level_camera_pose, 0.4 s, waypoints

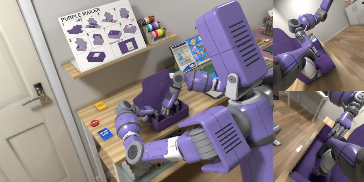R 102 913 1068, 16 98 11, -82 19 -54, 44, tips 15 17 124, 21 76 125, 4 77 125, -13 76 121. L -25 897 989, 19 97 12, -83 23 -51, 18, tips 16 -40 121, 21 -73 125, 5 -74 124, -12 -77 122. Base. Camera 1736, -7 56 82, 99 12 0
R526728517516598511418519446044t500500500i500500500m500500500r500500500 L494724497519597512417523449018t500500500i500500500m500500500r500500500 B500500500

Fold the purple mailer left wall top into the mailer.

R526730517517598512418521447050i500510501m500500501 L496726499503600502415503447004t500492497i499508499m500503499r500503499
